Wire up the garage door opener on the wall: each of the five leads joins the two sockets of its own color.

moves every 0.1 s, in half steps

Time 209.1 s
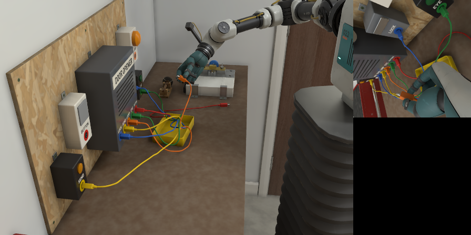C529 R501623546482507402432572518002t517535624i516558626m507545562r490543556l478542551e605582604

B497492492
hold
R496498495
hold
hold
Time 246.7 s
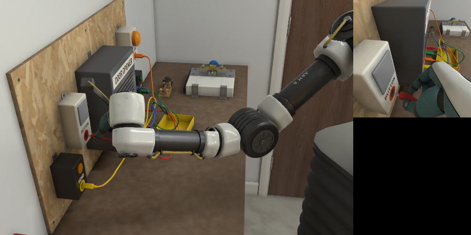C529 R445625457441579517527500596002t517534625i516558626m507545563r490543557l478542551e541613440

R493494500
R493496500
R493496500
hold
Rt502508498i501490497m500500501
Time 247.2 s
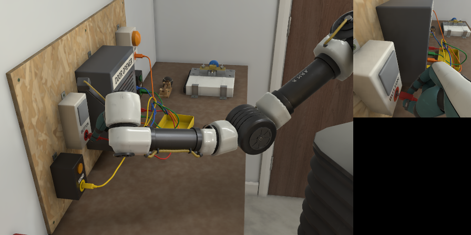C529 R443625458441579517527500596002t516535625i516558626m507545563r490543557l478542551e539611440

Rt502509497i501489496
Rt502511497i502487496m500500499r500500499
Rt502513496i502486495
R498496499t503520492i504479491m499500500
R496496499t504528488i506471486
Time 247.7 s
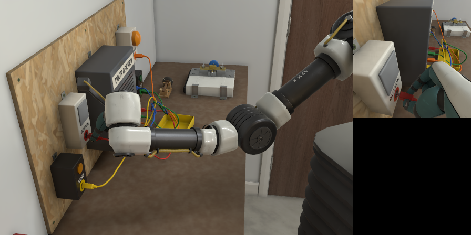C529 R443625458441579517527500596001t516535624i516557626m507545563r490543556l478542551e539611440

R493494500498496499500t504529487i506471485
R492492502499490497500m500500499
R492492502499484494500
R491494499499484494500l500500499
R488494496499486497500
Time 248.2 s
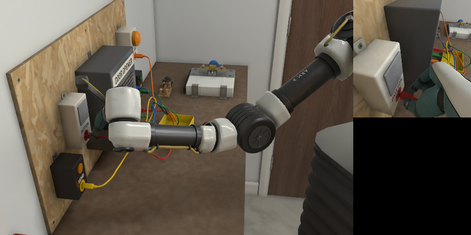C529 R442624458443581511520500598000t516536624i516558626m506545563r490543556l478542551e539611441

R485496494
R481498492500496500500
R480498491
R480498491t504526489i506469485
R481498489
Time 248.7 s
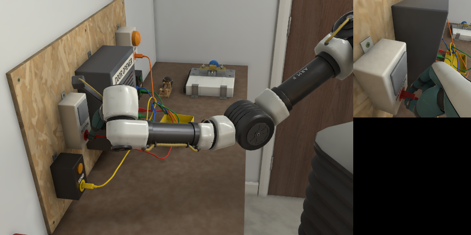C529 R440624458444582510518499598000t514538623i515560626m506545563r490543556l478542551e537609441

R481498489t504526488
hold
hold
hold
hold
R492500490t503512496i503482494
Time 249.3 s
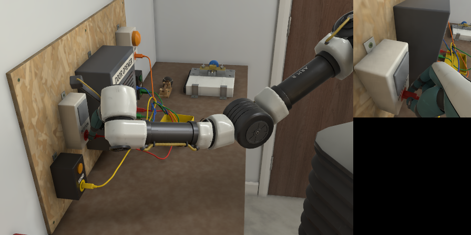C529 R440624458444582511518499598000t511540622i515562627m506545563r490543556l478542551e537608441

R498500489t500499500i500499500
R504500488t500497500i500502500
R508498488t500495500i500502499
R522486489t501488501i500506498m500500502r500499502l500499501
R537470489t502482501i500511497m500497504r500499504l501498505
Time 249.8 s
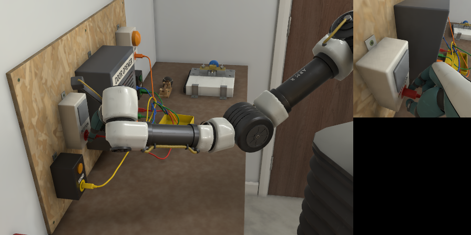C529 R440624456443582510516500599008t511535623i515570627m506545563r490542556l478541551e538611440

R557458488t503485501i501510497m500500505l500499504
R568458489t502490501i500505499m500500506r500499506l501498504
R576476489t502496501i500499501m500500506l500499504
R574492488t501498501i500497501m500500505r500499505l501500504
R564500488m500500504r500500502
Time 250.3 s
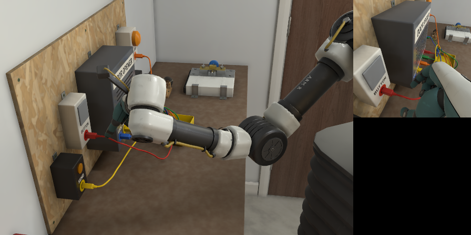C529 R456617454443581509516500599026t514519624i515576625m506543572r490541564l478539558e547619437

R548498490r500500502
R528494495l500500501
hold
R503496499
hold
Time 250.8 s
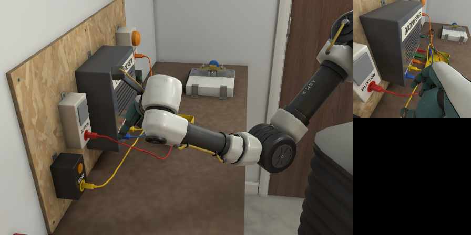C529 R462617452443582509516500599026t515519625i515576625m506544574r490541566l479539560e551622436

hold
hold
hold
hold
hold
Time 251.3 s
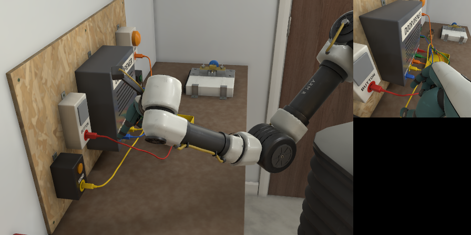C529 R462617452443582509516500599026t515519625i515576625m506544574r490541566l479539560e551622436

hold
hold
hold
hold
hold
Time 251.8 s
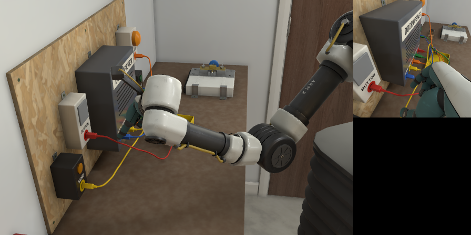C529 R462617452443582509516500599026t515519625i515576625m506544574r490541566l479539560e551622436

done
